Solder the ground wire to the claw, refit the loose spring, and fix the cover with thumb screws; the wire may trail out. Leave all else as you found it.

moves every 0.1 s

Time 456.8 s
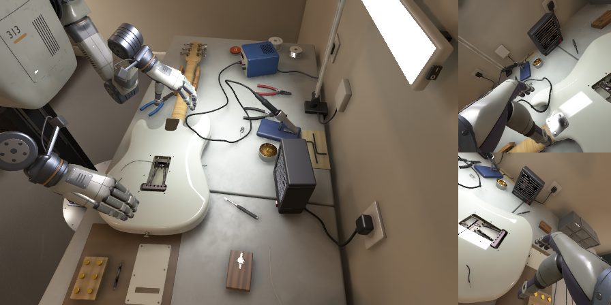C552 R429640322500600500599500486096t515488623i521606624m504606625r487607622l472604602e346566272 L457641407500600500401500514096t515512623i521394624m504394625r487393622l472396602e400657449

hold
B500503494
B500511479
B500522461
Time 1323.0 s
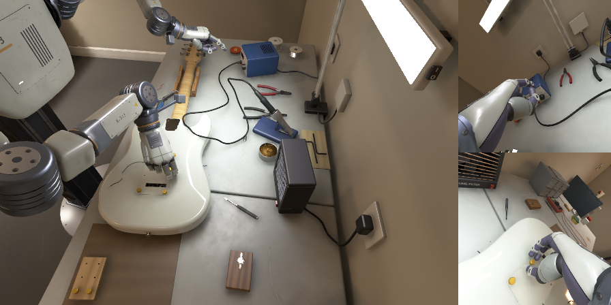C552 R456659358500600500549500413018t515530625i524564626m506564626r490541560l478540555e415590305 L482645485536593509410537479000t533422594i529390621m505460564r490463559l478463554e400573538

R499500500500438500500r500498504l501499504e476473460
R499500500500438500500r500500502l500500502
R500499500500438500500r500500502e468477461
R499499499500438500500r500500502l500500501e466476463
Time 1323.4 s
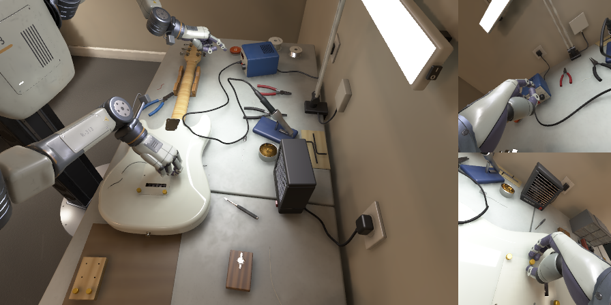C552 R456659358500600499596500473018t515530625i524563626m507563626r490540564l478539559e405582291 L482645485536593509410537479000t533422594i529390621m505460564r490463559l478463554e400573538

R500499499501437500500r500500502
R500500499501442500500e479470482
R501499500501453500500
R501499500501463500500e504461510
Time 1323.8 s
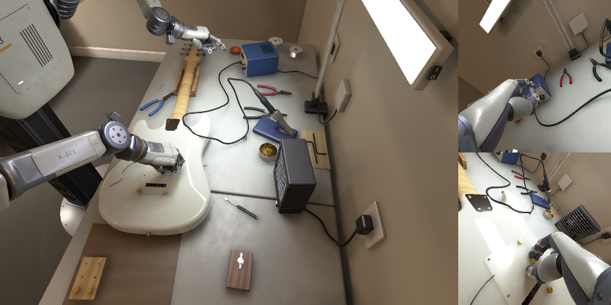C552 R455659358500600499589501546018t515530625i524563626m507563626r490540566l478539560e397571284 L482645484536593509410537479000t533422594i529390621m505460564r490463559l478463554e400573538

R500501501501468500500e514451525
R502500499501472499500e519447536
R504498498500480499500e511472521
R504498498500486499500e499503498
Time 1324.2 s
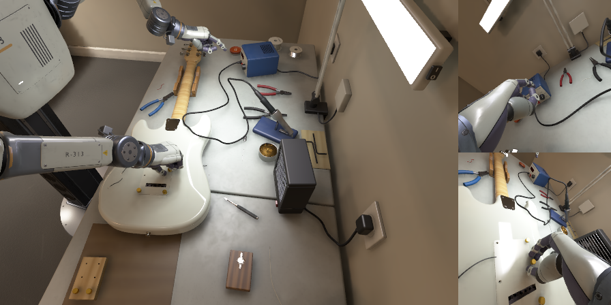C552 R456659357501600499567500575018t515531625i524563626m507563626r490540566l478539560e402555293 L482645485536593509410537479000t533422594i529390621m505460564r490463559l478463554e400573538

R500500500501489500500
R498501500501489500500
R499500500500490500500
R500500501500490500500
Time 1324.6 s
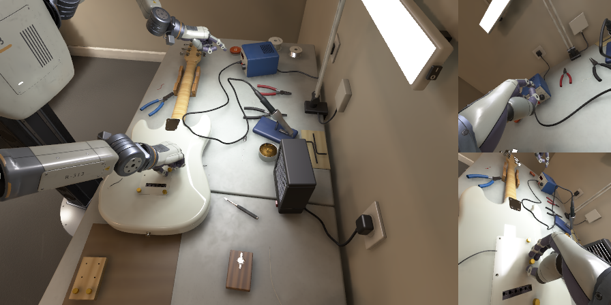C552 R456659357501600500556500583018t515531625i524563626m507563626r490540566l478539560e399564287 L482645484536593509410537479000t533422594i529390621m505460564r490463559l478463554e400573538

R500500501500490500500
R500500500500490500500e494524491
R500500499500490500500
R500500499500489500500e497523495
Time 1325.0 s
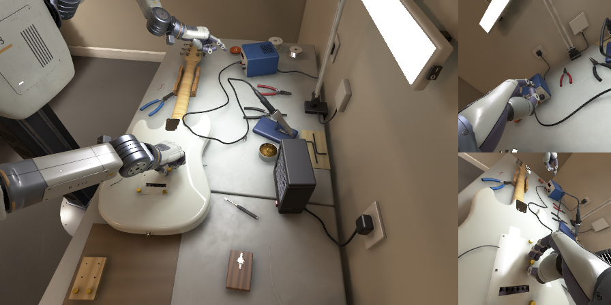C552 R456659358501600500545500589018t515531625i524563626m507563626r490540566l478539560e397573283 L482645485536593509410537479000t533422594i529390621m505460564r490463559l478463554e400573538

R500500500500490500500
R500500500500486500500e498525498
R500501500500471500500e502541503
R501500499500454500500
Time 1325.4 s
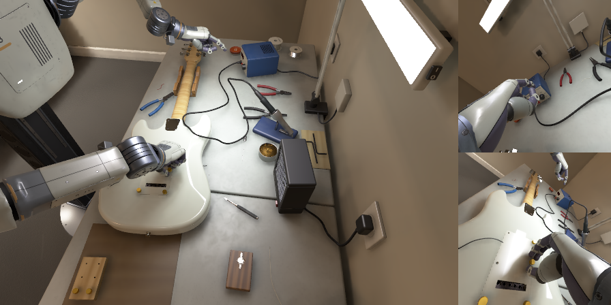C552 R456659357501600499525501597018t515531625i524563626m507563626r490540566l478539560e396582283 L482645485536593509410537479000t533422594i529390621m505460564r490463559l478463554e400573538

R501499500500443500500
R501500501500438500500
R500500501499437500500e538507543
R500500501499437500500
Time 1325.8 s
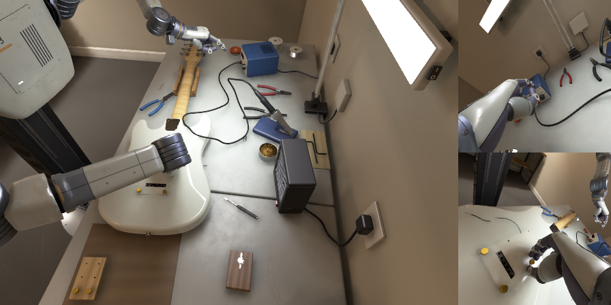C552 R456659357501600500452500588018t515531625i524563626m507563626r490540566l478539560e406592294 L482645485536593509410537479000t533422594i529390621m505460564r490463559l478463554e400573538

R501500500499437500500e535494549
R501500500499437500500e532489549
R501500500499438500500
R501500500498438499500e521488540
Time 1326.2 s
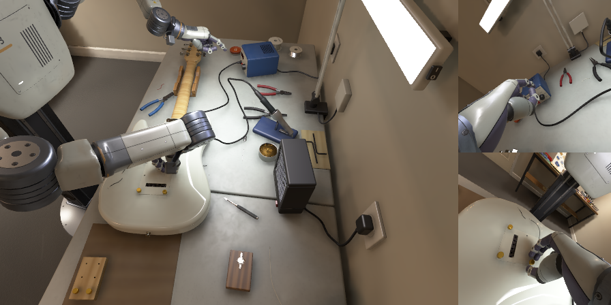C552 R456659358500600501404500527018t515531625i524563626m507563626r490540566l478539560e418589310 L482645485536593509410537479000t533422594i529390621m505460564r490463559l478463554e400573538

R501500500498438499500
R500500500498441499500e511486525
R500500500499459500500
R500500500499480500500
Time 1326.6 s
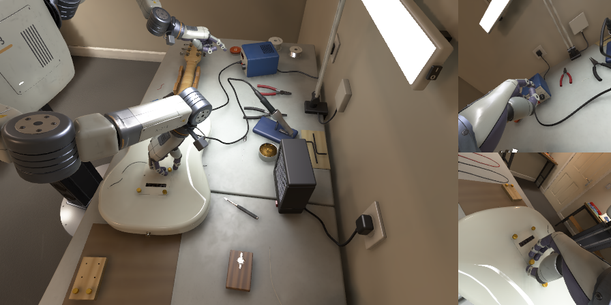C552 R456659358500600500410501457018t515531625i524563626m507563626r490540566l478539560e423585320 L482645485536593509410537479000t533422594i529390621m505460564r490463559l478463554e400573538

hold
hold
hold
R502499499500501500500t500506500i500494500m500494500
